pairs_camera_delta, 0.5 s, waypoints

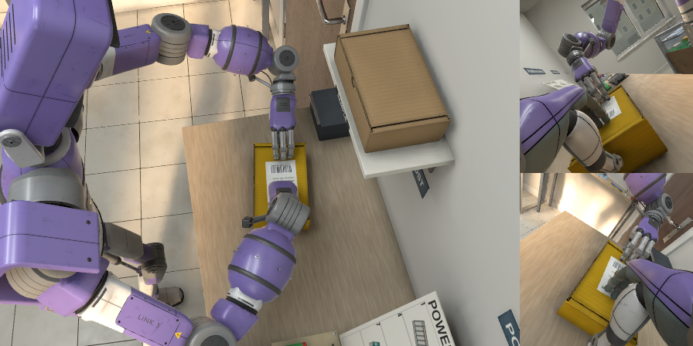R 42 93 1241, 2 52 86, -1 -86 52, 71, tips 15 2 125, 21 92 126, 4 84 125, -13 92 122. L 48 -64 1345, 3 81 59, 0 -59 81, 52, tips 15 -13 125, 21 -80 125, 4 -80 125, -13 -81 121. Base. Camera 1214, -2 -48 -88

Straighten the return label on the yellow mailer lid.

R: position x=+0 y=-41 z=+25 rotation rx=-0.2 ry=-0.1 rz=+0.0 grip=+8 thumb thumb_x=+0 thumb_y=+0 thumb_z=+0 index index_x=+1 index_y=+0 index_z=+0 middle middle_x=+0 middle_y=+16 middle_z=+1 ring ring_x=+0 ring_y=+0 ring_z=+0 | L: position x=+0 y=+0 z=+1 rotation rx=+0.0 ry=-0.1 rz=+0.0 grip=+1 thumb thumb_x=+0 thumb_y=+0 thumb_z=+0 index index_x=+0 index_y=+1 index_z=+0 middle middle_x=+0 middle_y=-2 middle_z=+1 ring ring_x=+0 ring_y=+0 ring_z=+0 | base forward=+0 left=+0 turn_left=+0.0
